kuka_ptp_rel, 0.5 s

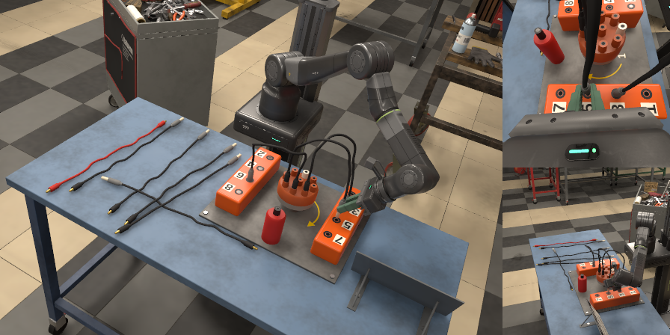R joints -57 66 48 -24 100 146, 500 407 128, 5 -65 -76, -100 -7 -1, 15. Torso joints 500. Base. Camera 1569 529 1028, -73 -29 -62, -46 88 14

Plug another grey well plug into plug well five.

PTP_REL {A1 0.00, A2 0.22, A3 0.67, A4 -0.19, A5 -0.93, A6 -0.03}
GRIP(0.2)
